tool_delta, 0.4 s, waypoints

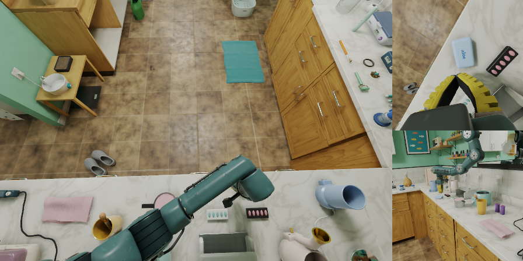R 168 701 18, 0 100 0, 77 0 -64, 0. Base. Camera 775, 0 93 36, 100 0 0

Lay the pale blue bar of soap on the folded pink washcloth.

R534524508500500507561 B500500500
